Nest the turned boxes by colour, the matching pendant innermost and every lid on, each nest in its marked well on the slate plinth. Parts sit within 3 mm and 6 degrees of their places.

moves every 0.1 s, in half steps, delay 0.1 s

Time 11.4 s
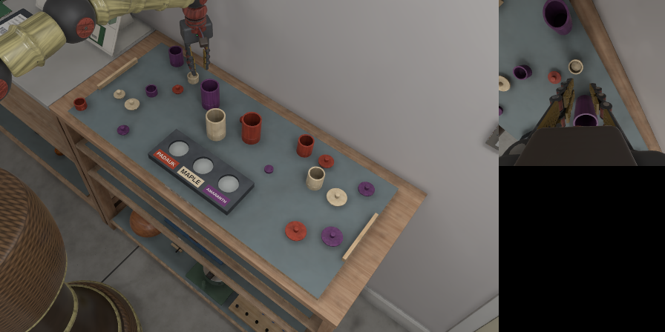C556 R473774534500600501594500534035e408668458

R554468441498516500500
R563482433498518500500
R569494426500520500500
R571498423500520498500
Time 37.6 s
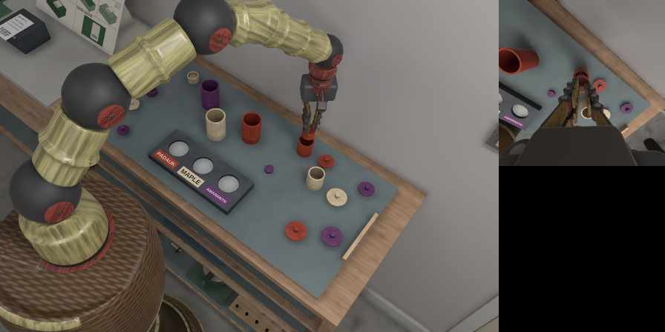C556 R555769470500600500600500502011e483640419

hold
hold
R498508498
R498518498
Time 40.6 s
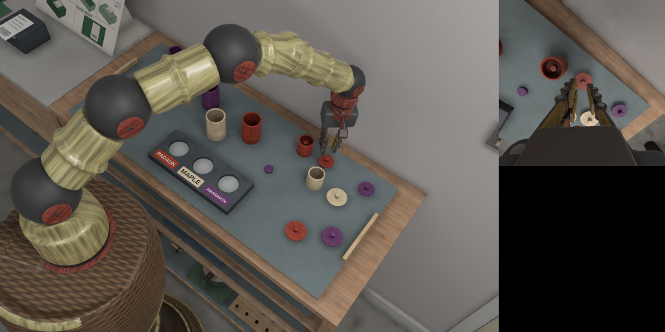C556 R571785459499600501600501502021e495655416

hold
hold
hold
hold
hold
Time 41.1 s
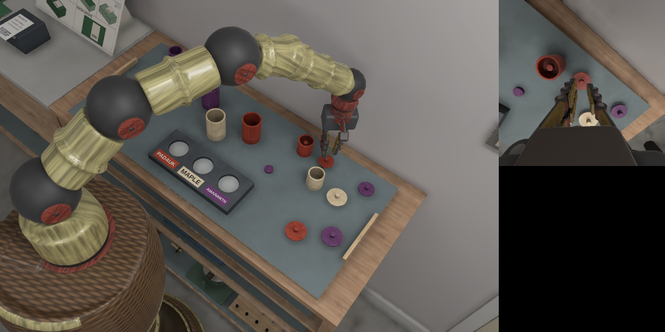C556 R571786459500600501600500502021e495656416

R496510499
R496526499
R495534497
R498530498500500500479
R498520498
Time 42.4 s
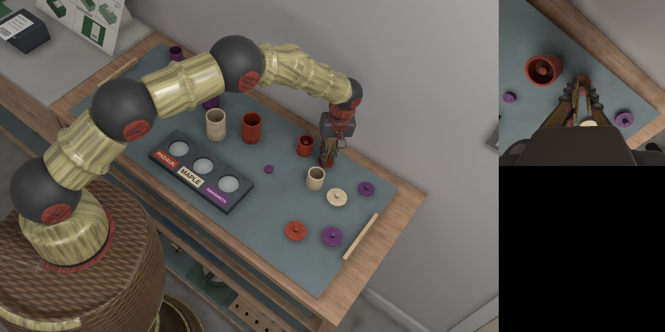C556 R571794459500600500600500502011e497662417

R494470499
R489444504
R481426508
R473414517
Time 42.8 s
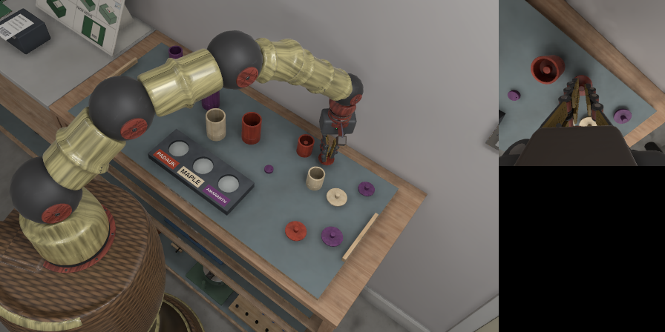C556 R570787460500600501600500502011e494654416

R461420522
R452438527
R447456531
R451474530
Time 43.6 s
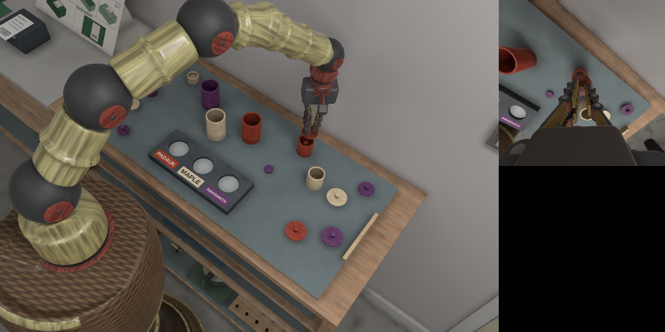C556 R555771470500600500600500502011e484642420

hold
R496496499
hold
hold
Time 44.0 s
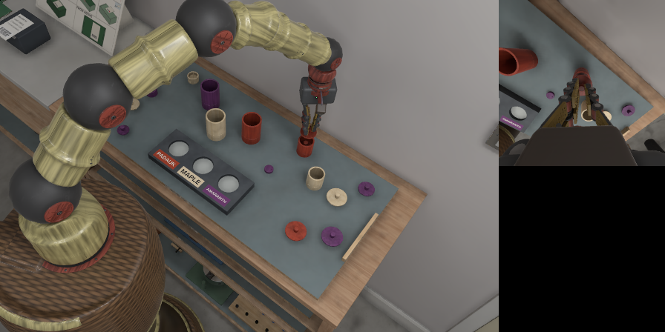C556 R555772470500600500600500502011e484642420

hold
R498510498
R498524498
R496534499
R496530499
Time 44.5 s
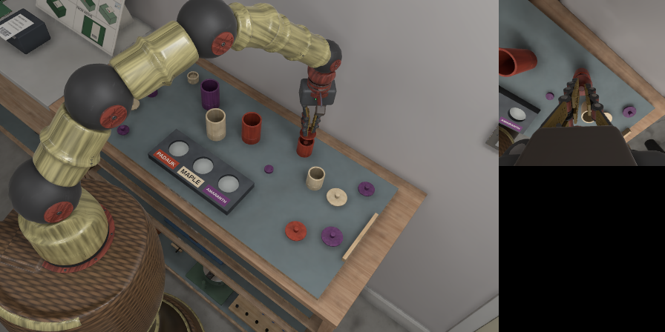C556 R555775470500600500600500502011e485645421

R496520499
R497512496
R497508496
R497508496
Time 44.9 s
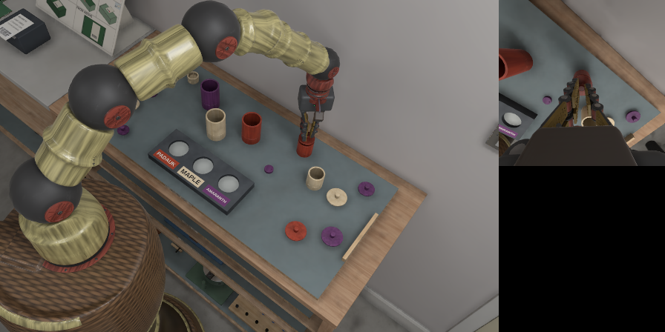C556 R555780470500600500600500502011e486647421

R496510499
R496512499
hold
hold
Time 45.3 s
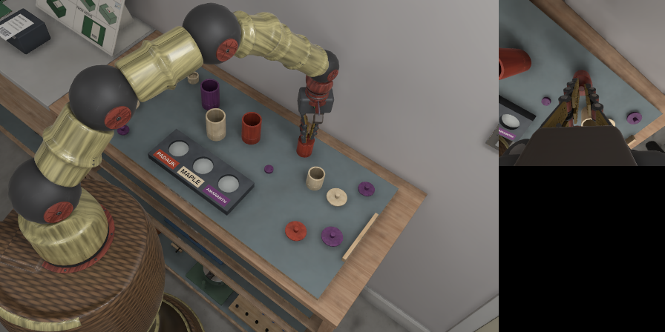C556 R555782470500600500600500502011e486648422

R496494499
R492482500
R478458504
R463438509
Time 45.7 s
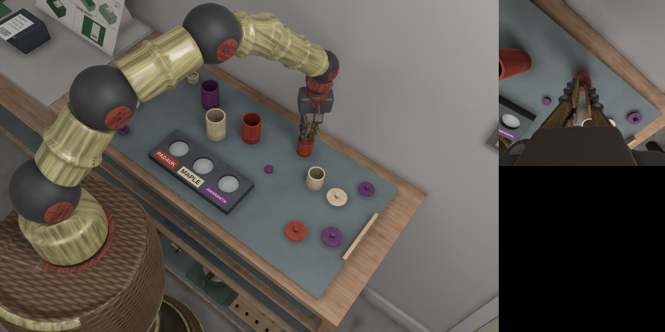C556 R554780470500600500600500502011e485645421

R439426514
R422426519
R415428524
R415432526
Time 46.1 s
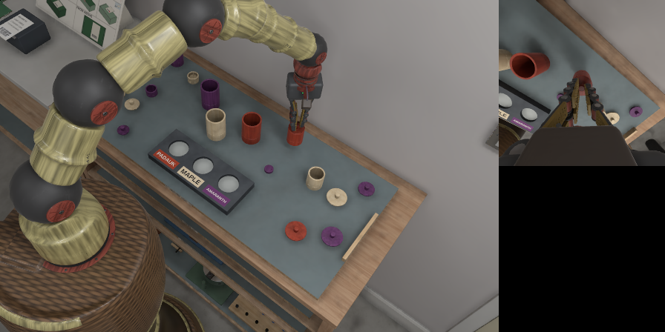C556 R539764475501600500600499502011e474632420

R415436526
R415442524
R419454522
R428468520
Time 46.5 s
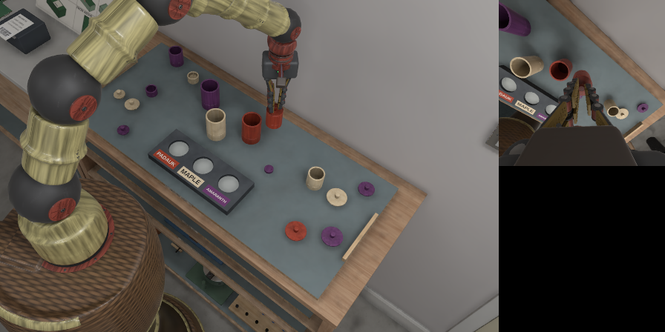C556 R524754479501600500600499502011e462622420

R444480517
R458490512
R473498507
R482500503
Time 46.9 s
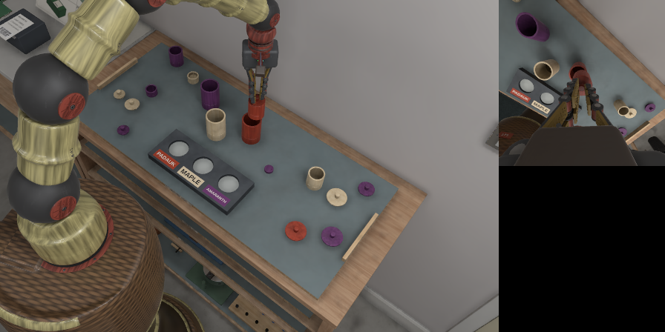C556 R513752483500600500600500502011e457619420

R490498500
hold
hold
hold
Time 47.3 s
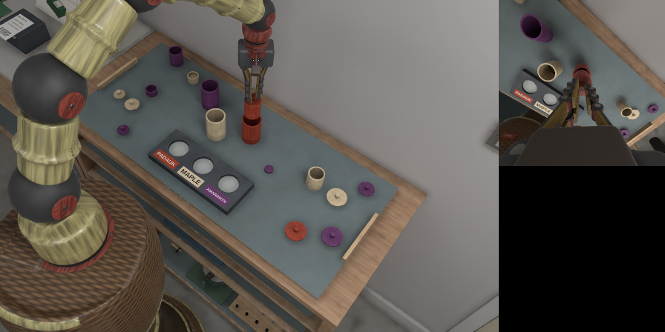C556 R512752483500600500600500502011e456619420

hold
R498508498
R498520498
R498526498
R498524498
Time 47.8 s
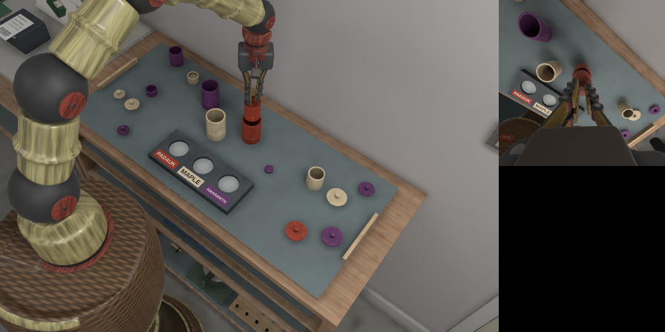C556 R513756484500600500600500502011e458621422

R498520498
R497518496
R498524498
R498538498
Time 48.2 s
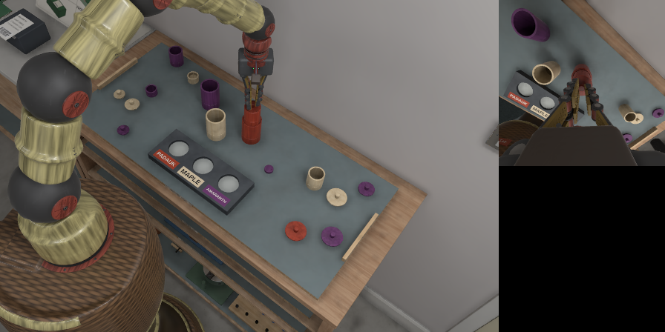C556 R513762483500600500600500502011e459623423

R496550499
R496556499
R498550498502500498500
R497538496502500498540
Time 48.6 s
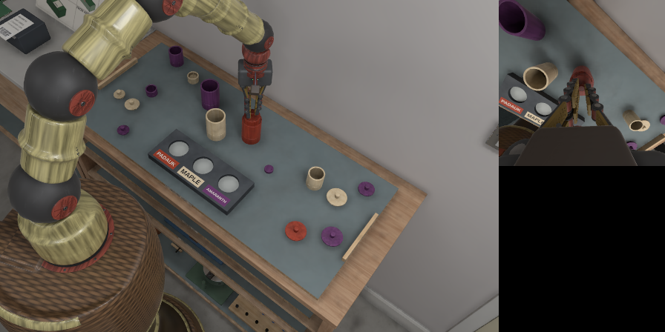C556 R513774484500600500600500502011e462630427

R497520496502500500540
R495510497500500500540
R498502498500500500540
R498498500500500500540
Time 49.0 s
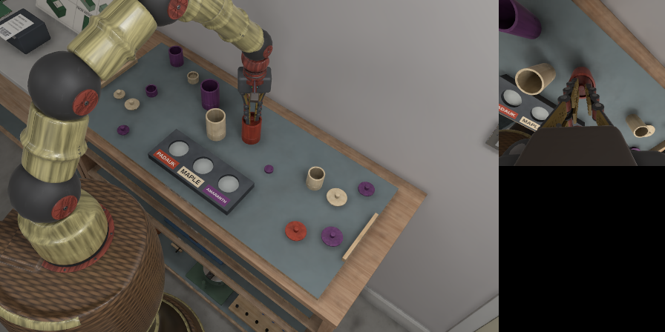C556 R513776483500600500600500502019e463632428

R498496498500500500540
R498496498500500500540
R498496498500500500536
hold
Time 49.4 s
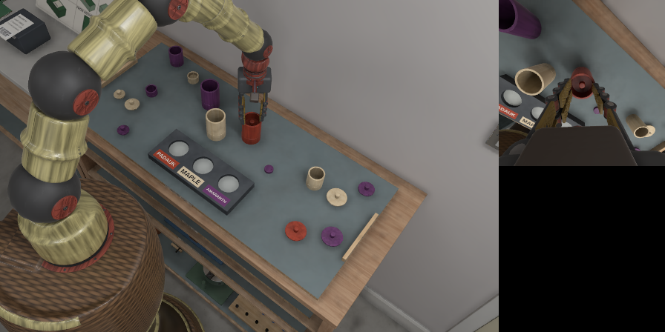C556 R513776483500600500600500502053e463632428

hold
hold
hold
R498504498
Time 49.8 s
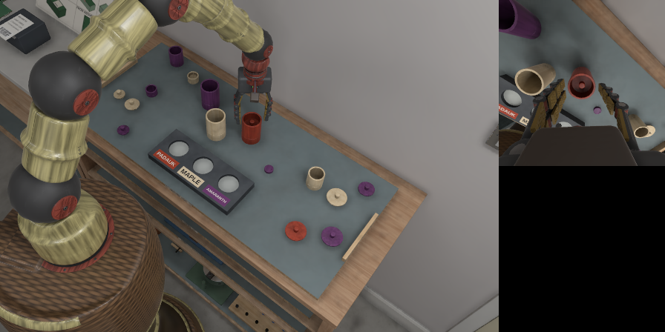C556 R513776483500600500600500502071e463632428

R498512498
R498518498
R498516498502500498483
R495512497
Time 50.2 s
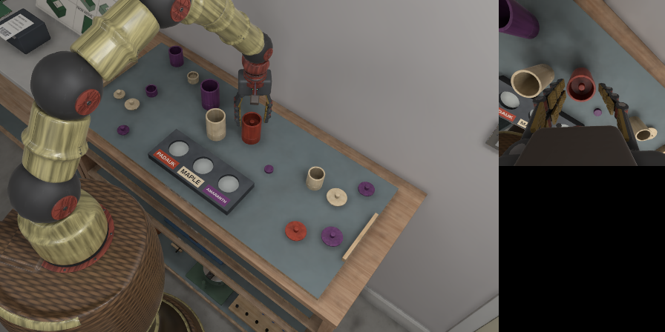C556 R513780483501600501600499502071e464634429

R495504497500500500500
hold
R498498498
hold
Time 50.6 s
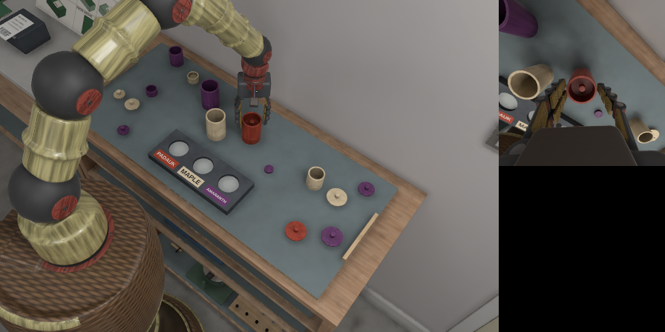C556 R513781483500600500600500502060e464635429

hold
hold
hold
R496486499
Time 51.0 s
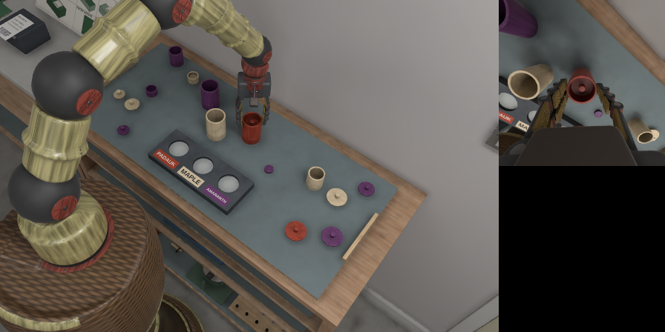C556 R513781483500600500600500502060e464635429

R493470497
R483444495
R468424490
R455408486
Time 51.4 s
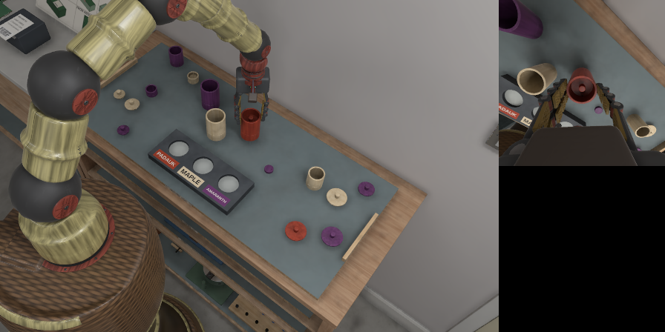C556 R509770482501600501600499502060e460628426

R448406484
R446420484
R446440484
R433466480
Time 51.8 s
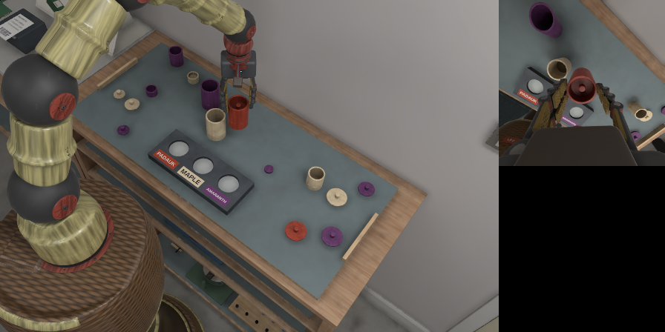C556 R499756479501600501600499502060e450616418

R416484477
R399494471
R392498466
R392508466
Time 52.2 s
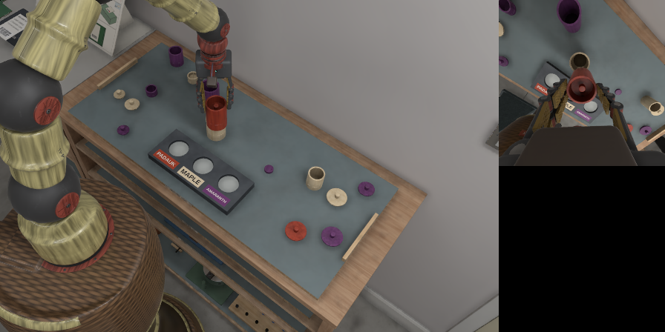C556 R480755474501600501600499502060e439609413

R400524468
R414530474
R428532477
R448528482
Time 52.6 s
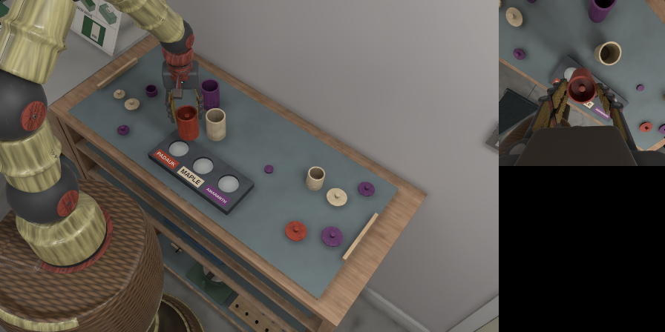C556 R461761469501600500600499502060e432608412

R462526485
R478518492
R489510494
R495504497
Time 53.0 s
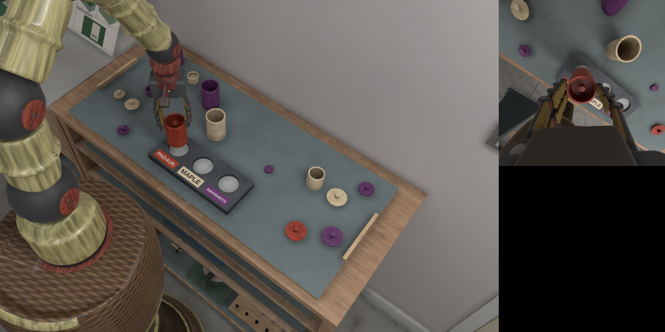C556 R456766467500600500600500502060e431610414

hold
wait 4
R501496496
R503496495
hold
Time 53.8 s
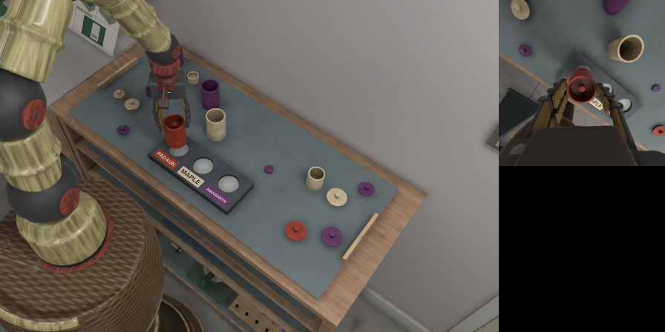C556 R456766467500600500600500502060e431610414

hold
hold
R502512498
R502528498
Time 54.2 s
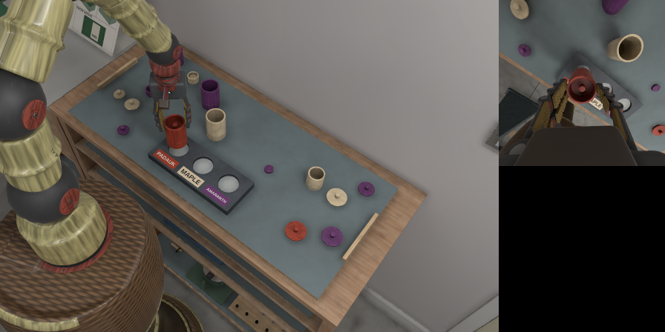C556 R456767467500600500600500502060e431610415

R502538498
R502532500
R500524498
R499516496
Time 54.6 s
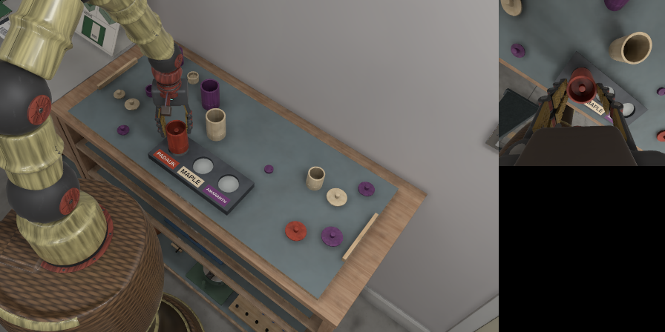C556 R456774467500600500600500502060e433615419

R499508496
R499504496
R500502498
hold
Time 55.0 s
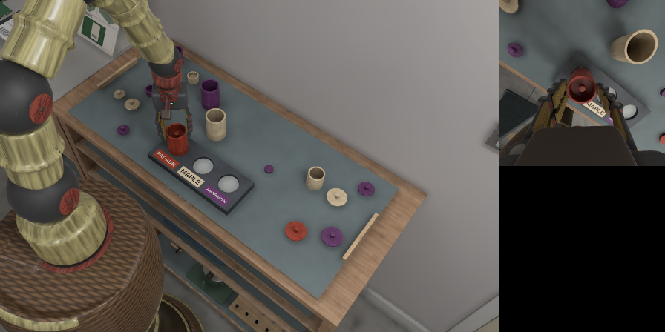C556 R456776467500600500600500502060e434616420

hold
hold
R500498498
R500502498500500500510
R500502498500500500509
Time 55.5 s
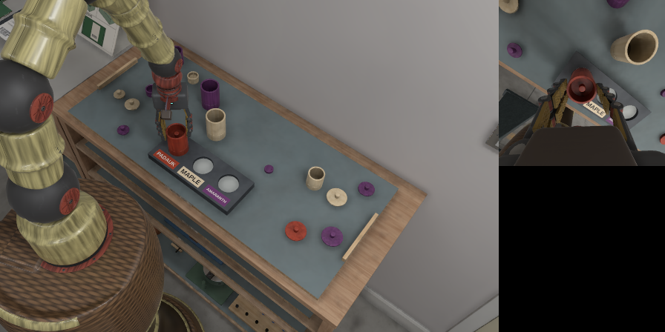C556 R456777467500600500600500502060e434616421

hold
hold
hold
hold
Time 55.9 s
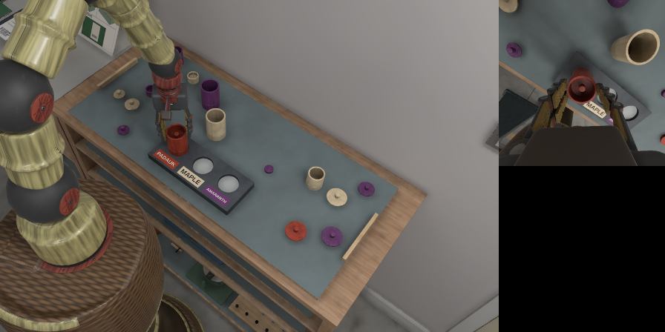C556 R456777467500600500600500502064e434616421

hold
hold
R500486498
R500472498
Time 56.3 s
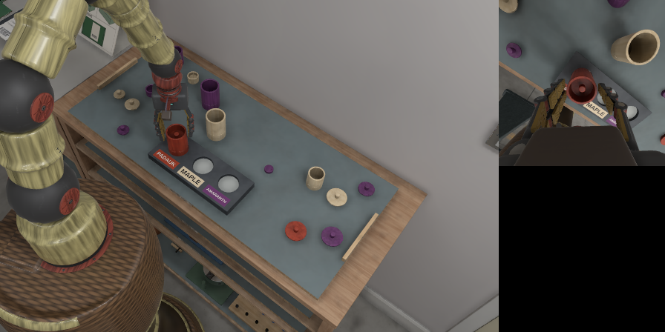C556 R456777467500600500600500502069e434616421

R504454497
R507446495500500500467
R523456492
R542474488
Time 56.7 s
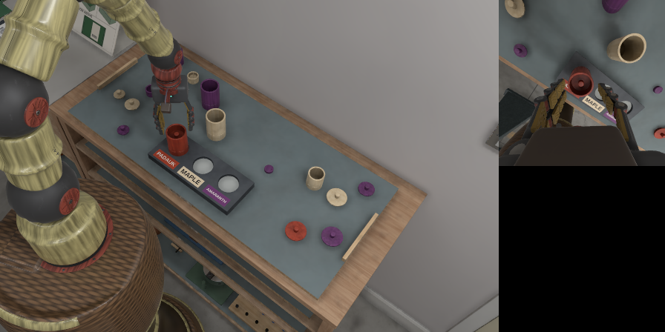C556 R458768467500600501600499502069e432611415

R570490484
R594500480
R607508475
R609514473
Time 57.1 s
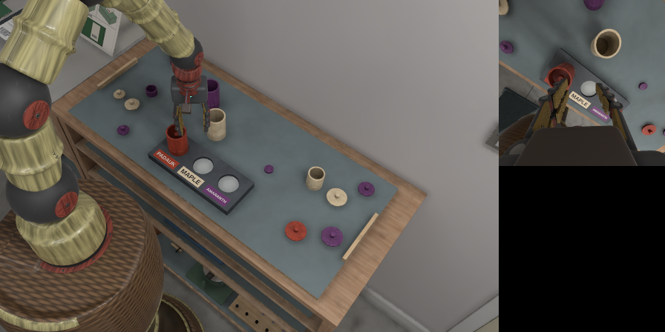C556 R475767464500600500600500502050e441612413

R608520471
R605528472
R603534476
R601540476
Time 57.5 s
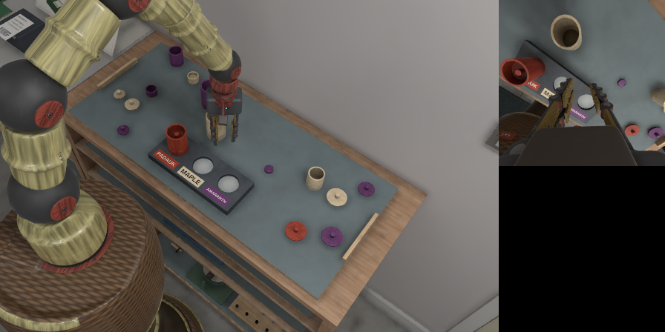C556 R497773458499600500600501502036e455619414

R601544476
R595544476
R583540478
R568536483
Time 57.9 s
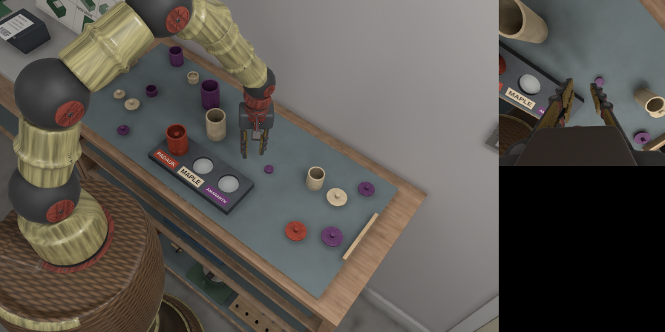C556 R518783454499600500600501502036e469629414

R549530489
R533526492
R519518494
R509512496
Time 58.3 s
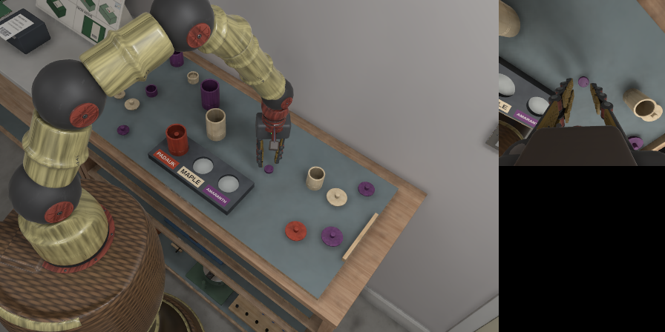C556 R526789452500600500600500502036e475635415

hold
hold
R498496498
hold
hold
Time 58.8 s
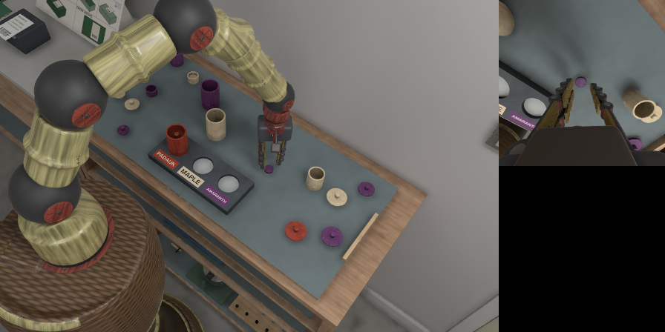C556 R527790452500600500600500502036e476636415

R498498498
hold
R496498499
R494496499
hold
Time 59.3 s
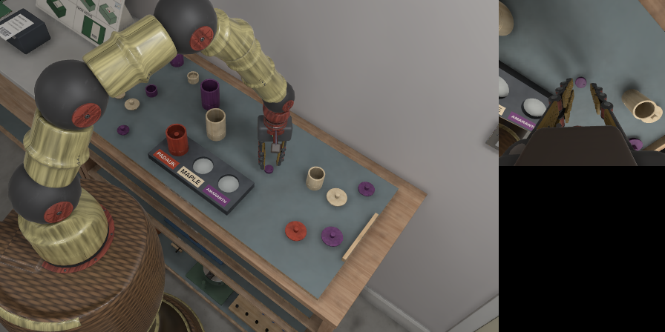C556 R526790452500600500600500502036e476636415

hold
hold
R498510498
R498524498
R497534496
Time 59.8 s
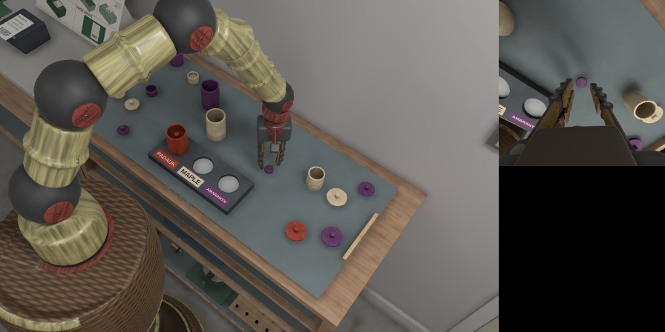C556 R526791452500600500600500502036e477638416

R500528498500500500487
R498520498
R496510499
hold
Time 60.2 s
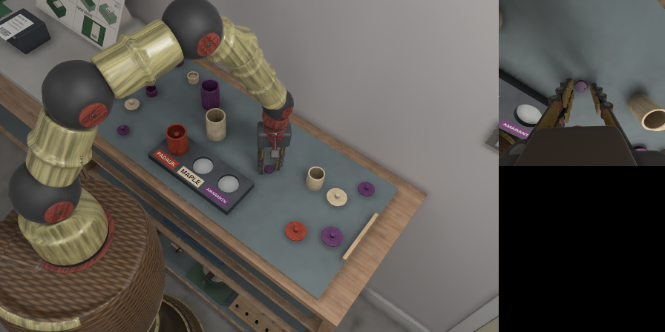C556 R526798452500600500600500502036e478641417

hold
hold
hold
hold
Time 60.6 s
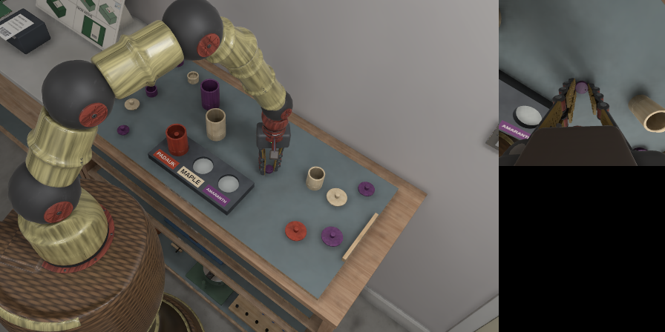C556 R526798452500600500600500502026e478641417

R498496498502500500497
R498496498502500500497
R498496498500500500497
hold
hold
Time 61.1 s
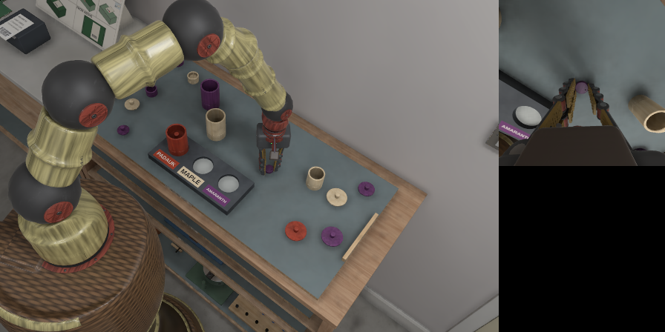C556 R526798452500600500600500502026e478641417

R496486499
R492474502
R478456514
R461446528
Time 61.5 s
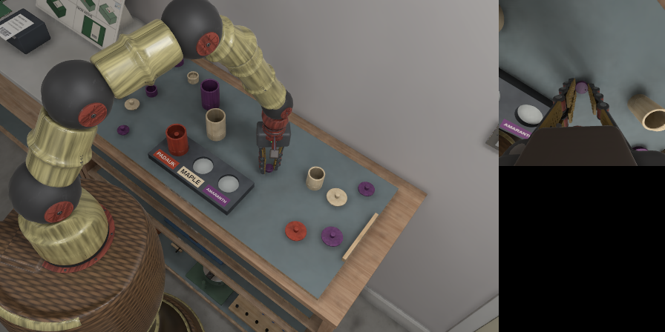C556 R526795452500600500600500502026e476638417

R443438542
R432436550
R427434555
R427434557
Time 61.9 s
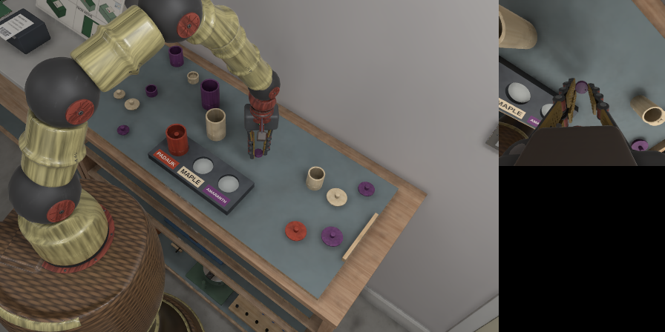C556 R514783461501600500600499502026e465628419

R425436555
R423440557
R418454561
R415470565
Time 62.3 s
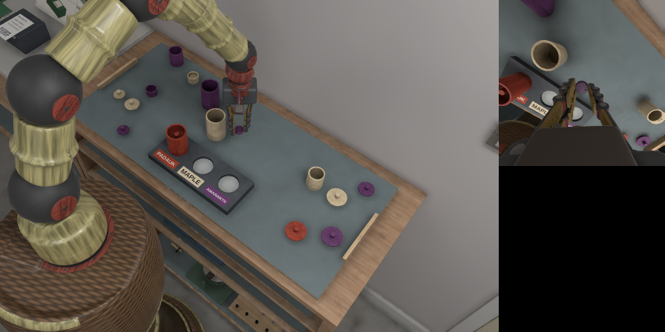C556 R497770475501600500600499502026e453621421

R413484568
R411492568
R411498568
R411500566
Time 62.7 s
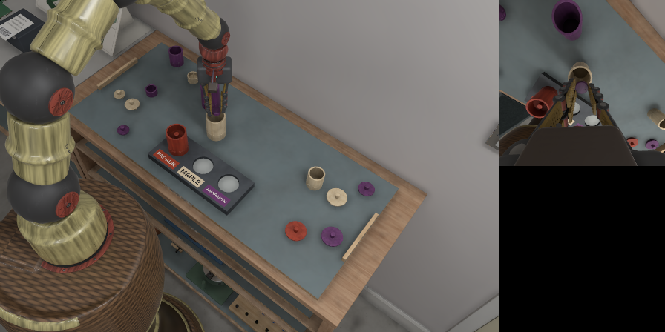C556 R479768489501600500600499502026e443621428

R413506566
R413512566
R415520565
R415522565
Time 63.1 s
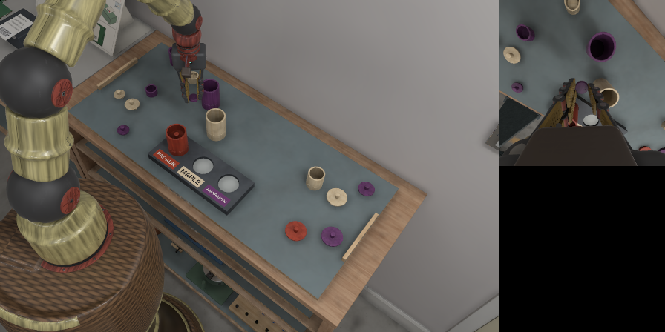C556 R463770502501600500600499502026e435625436

R414524563
R416526563
R418528563
R422526562
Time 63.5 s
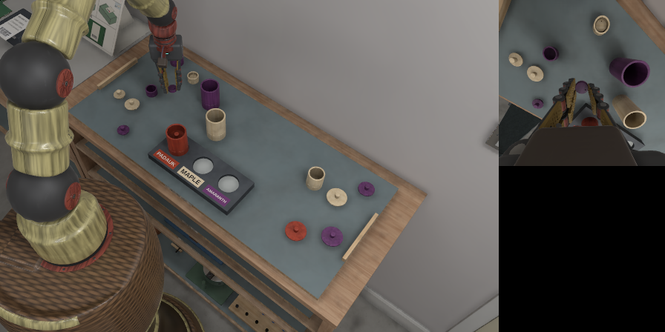C556 R445776516500600500600500502026e426632446

R431522554
R443520543
R459518530
R471518520
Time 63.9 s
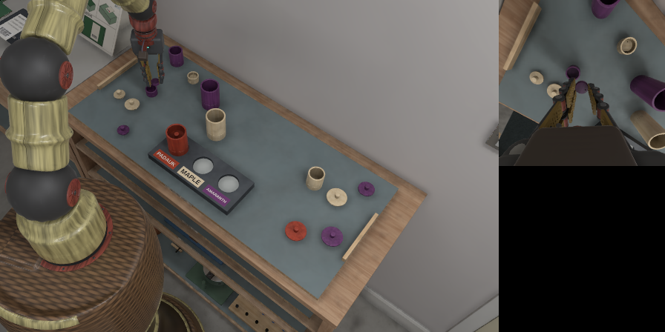C556 R430782527500600500600500502026e420638453

R482514512
R491508506
R498502502
hold
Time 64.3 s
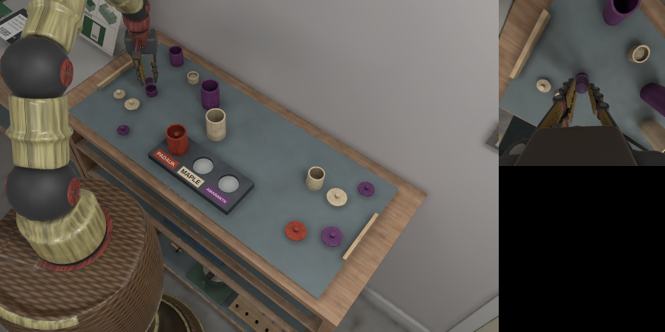C556 R428785530500600500600500502026e419641455

hold
hold
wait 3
R505496495
hold
